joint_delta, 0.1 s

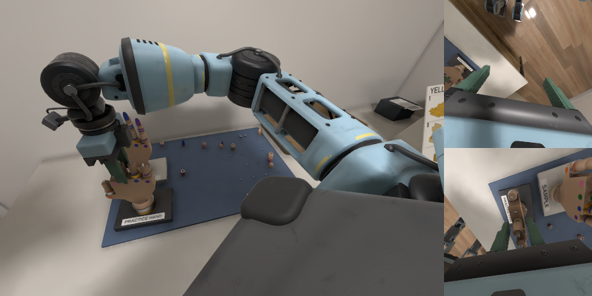R joints 129 33 -90 94 -82 95 12, 535 -155 178, 0 0 -100, 75 -66 0, 35. L joints 142 40 -62 119 130 -115 93, 322 173 367, 0 0 -100, 0 100 0, 110. Torso joints 377. Base. Head -52 40. Camera 177 -67 488, 47 -61 -64, -79 -61 0

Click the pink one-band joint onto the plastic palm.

R516496510491514519498500 L500500500501500500500500
